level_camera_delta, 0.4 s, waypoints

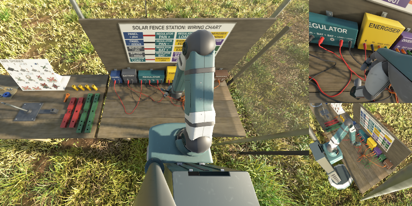R 95 781 475, -40 92 4, 43 14 89, 16, tips 17 25 107, 17 69 108, 6 44 74. Base. Head 0 64. Camera 896, 0 90 44, 100 0 0

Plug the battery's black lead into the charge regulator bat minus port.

R559520477507470468501t500500500i500500499m500500500
